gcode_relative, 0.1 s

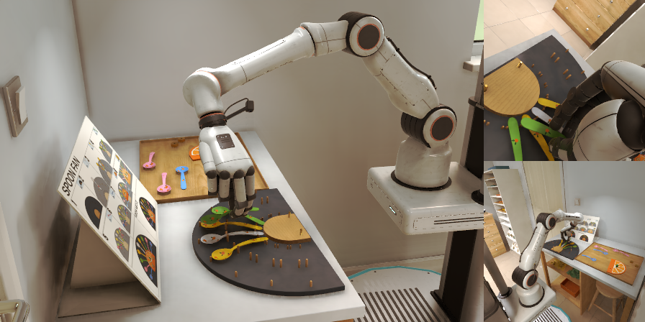R 637 238 74, 1 -1 -100, -30 95 -2, 7, tips 22 52 177, 34 80 178, 9 80 178, -15 61 79, -31 59 72. Base. Camera 732 1252 627, -10 -91 -39, -99 12 -2

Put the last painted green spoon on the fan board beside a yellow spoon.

G91 G1 X-5.8 Y17.3 Z-0.1 A-0.3 B0.2 C3.9 S0.0
